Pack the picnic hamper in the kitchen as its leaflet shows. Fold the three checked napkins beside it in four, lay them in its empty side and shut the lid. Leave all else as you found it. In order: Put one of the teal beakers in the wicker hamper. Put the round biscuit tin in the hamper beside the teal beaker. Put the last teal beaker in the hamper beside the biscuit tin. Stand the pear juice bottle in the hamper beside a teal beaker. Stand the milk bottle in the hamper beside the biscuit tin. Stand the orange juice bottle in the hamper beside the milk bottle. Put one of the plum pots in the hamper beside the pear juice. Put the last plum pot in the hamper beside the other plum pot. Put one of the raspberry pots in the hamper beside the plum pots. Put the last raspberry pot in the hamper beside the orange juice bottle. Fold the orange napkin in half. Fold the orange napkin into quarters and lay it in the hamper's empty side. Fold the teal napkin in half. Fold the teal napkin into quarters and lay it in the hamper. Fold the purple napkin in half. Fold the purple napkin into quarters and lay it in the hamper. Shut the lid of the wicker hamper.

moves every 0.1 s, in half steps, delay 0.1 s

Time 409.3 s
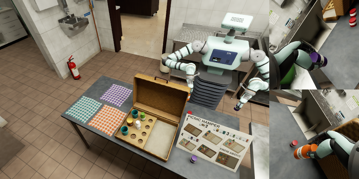C545 R610726467500600500487500401023t512520604i519554605m503558605e571701550 L696730428500600500567500574029t513482604i518440605m503440606e781711457

hold
hold
B500499500
B500496500
R500496503 B500493500
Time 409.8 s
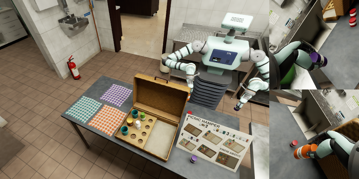C545 R610726467500600500487500401023t513520604i519554605m503558605e571701550 L696730428500600500567500574029t513482604i518440605m503440606e781711458

B499489500
B498485500
B498481499
B497477499
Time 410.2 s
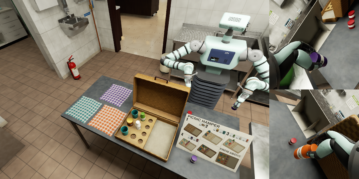C545 R605726470500600500487500401023t513520604i519554605m503558605e566701552 L691730431500600500567500574029t513482604i518440605m503440606e777711460

B497474500
B497470500
L500496503 B496466499
B495463499
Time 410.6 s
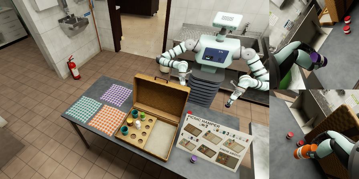C545 R594726477500600500486500401023t513520604i519554605m503558605e556701558 L681730437500600500567500574029t513482604i518440605m503440606e766711466

B495460499
B495457499
B495454500
B494451500
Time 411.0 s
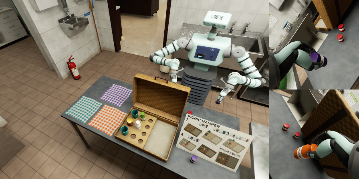C545 R578726487500600500486500401023t513520604i519554605m503558605e541701568 L665730447500600500567500574029t513482604i518440605m503440606e751711475

B494448499
B494445499
B493442499
B492441499
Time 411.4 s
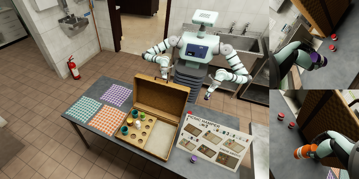C545 R558726500500600500486500401023t513520604i519554605m503558605e521701581 L644730460500600500567500574029t513482604i518440605m503440606e731711487

B492438499
B493436499
B493434499
B492433498
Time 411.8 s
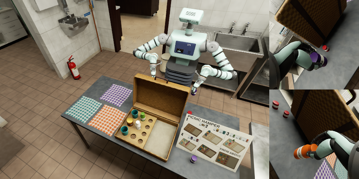C545 R537726513500600500486500401023t513520604i519554605m503558605e498701596 L623730473500600500568500574029t513482604i518440605m503440606e707711502

Rm502486493 B492431498
B492430499
B491429499
B491428499
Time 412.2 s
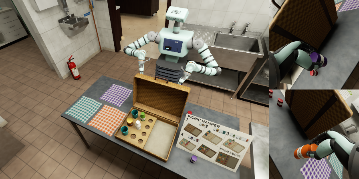C545 R506726532500600500485500401024t513520604i519554605m505558605e472701613 L592730491500600500568500573029t513482604i518440605m503440606e681711518

B492427499
B492427499
B491427499
B491427499
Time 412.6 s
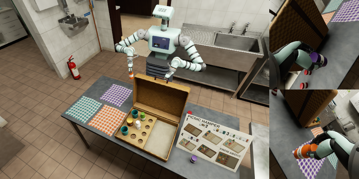C545 R478726550500600500485500401024t513520604i519554605m505558605e444701631 L564730509500600500568500573029t513482604i518440605m503440606e653711535

B491427498
B491427498
Rt504533486i497482493m499486495 B492427499
B492428499
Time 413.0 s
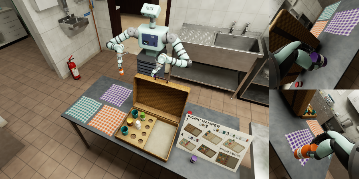C545 R450726569500600500484500401024t513520604i519554605m505558605e417701649 L536730527500600500569500573029t513482604i518440605m503440606e625711553

B492429499
B492430499
B492431499
B492433499
